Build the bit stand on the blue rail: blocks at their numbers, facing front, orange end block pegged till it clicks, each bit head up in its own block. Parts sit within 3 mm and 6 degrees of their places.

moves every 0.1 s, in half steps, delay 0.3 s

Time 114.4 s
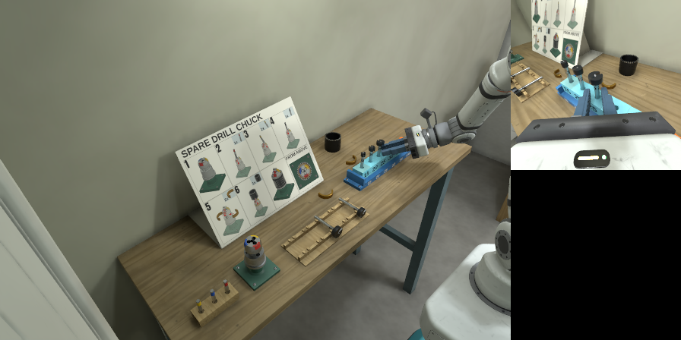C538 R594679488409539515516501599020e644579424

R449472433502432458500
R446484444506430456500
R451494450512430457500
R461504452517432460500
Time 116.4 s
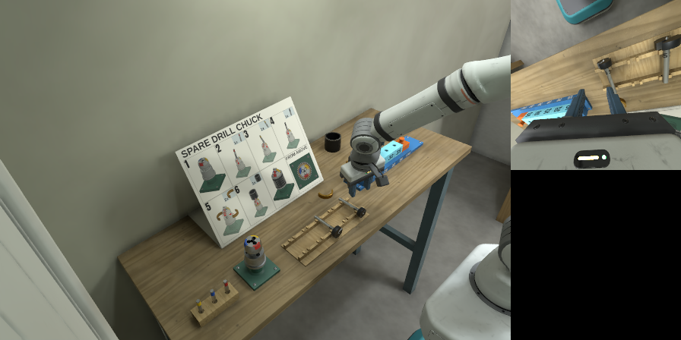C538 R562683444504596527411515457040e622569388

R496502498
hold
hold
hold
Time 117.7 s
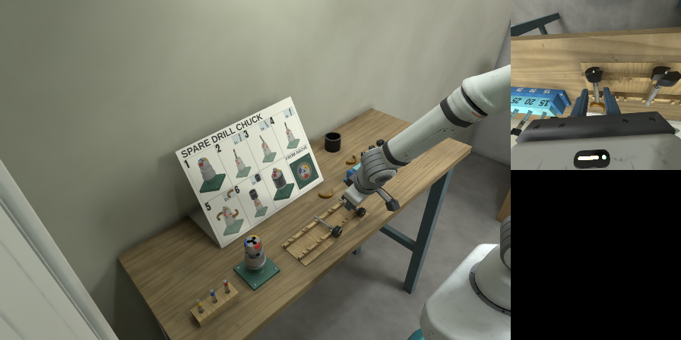C538 R558692440489591539424517438028e620569388

hold
hold
R500486500499502499500
R503470503497506500500
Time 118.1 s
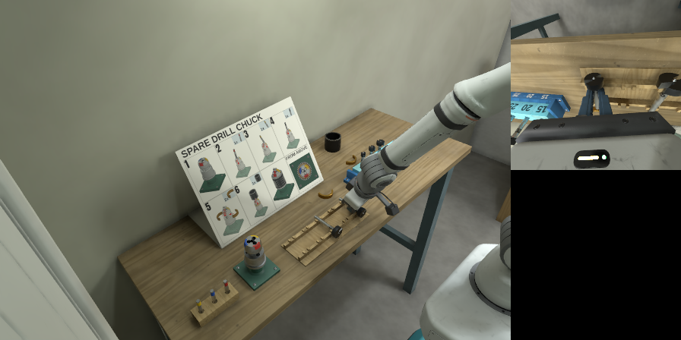C538 R558695440489591539424517438009e618570389

R515446513490518495500
R529432522483534491500
R541434533471552489500
R551448538462566489500
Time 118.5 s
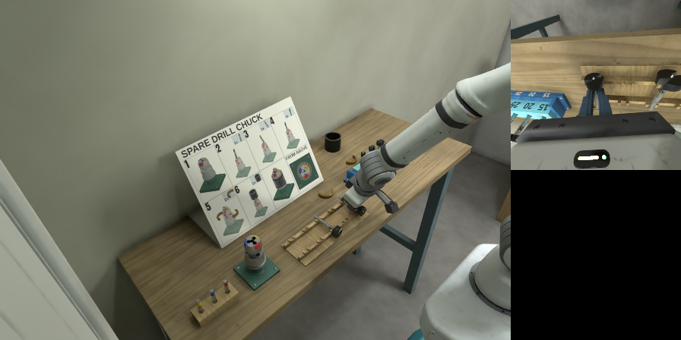C538 R558692441490592539423517439009e620569388

R553460543458572490500
R552468545456574494500
R549472545456574500500
R548474543456572505500
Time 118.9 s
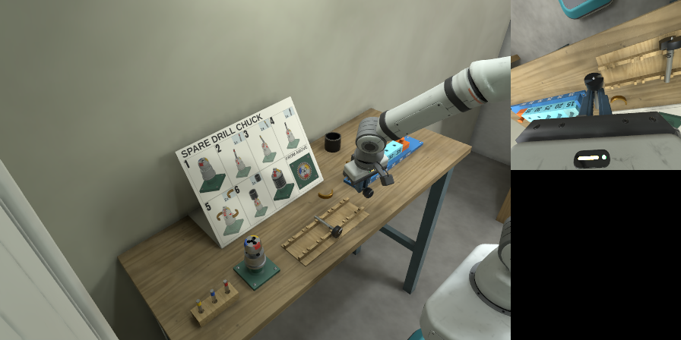C538 R566680447506597522407514465009e624569389

R543476544457572510500
R542476546460572515500
R539476548464572520500
R538476550465570524500
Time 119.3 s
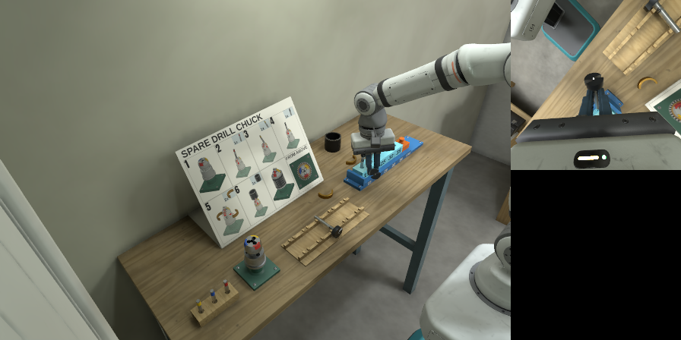C538 R576674455509599486401511512009e622571400

R536478554468570530500
R536480557470570533500
R536480560477570534500
R537484561483570537500
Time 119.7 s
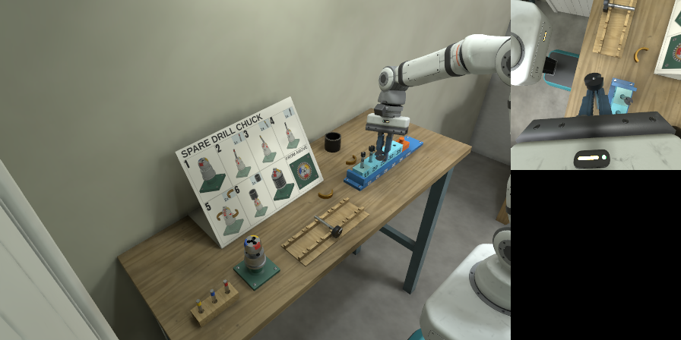C538 R585668466477589460421507561009e628574413

R536492562486570540500
R534502564490568542500
R533512565495566545500
R530520565501564545500
